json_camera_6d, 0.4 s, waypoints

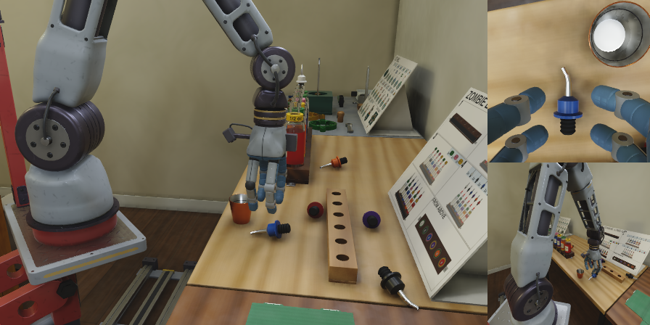R 44 73 814, -3 97 26, 30 -24 92, 37, tips 18 -26 147, 18 27 146, -18 26 147, -18 -27 147. Base. Camera 400, -1 -95 -31
{"arm": {"position": [0.044, 0.073, 0.814], "rotation": [-0.954, -0.101, 0.282, 0.299, -0.241, 0.923], "gripper": 0.037, "thumb": [0.018, -0.026, 0.147], "index": [0.018, 0.027, 0.146], "middle": [-0.018, 0.026, 0.147], "ring": [-0.018, -0.027, 0.147]}, "base": [0.000, 0.000, 0.000]}

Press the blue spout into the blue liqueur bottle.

{"arm": {"position": [0.041, 0.126, 0.830], "rotation": [-0.940, -0.085, 0.331, 0.342, -0.236, 0.910], "gripper": 0.037, "thumb": [0.018, -0.026, 0.147], "index": [0.018, 0.027, 0.146], "middle": [-0.018, 0.027, 0.147], "ring": [-0.018, -0.027, 0.147]}, "base": [0.000, 0.000, 0.000]}
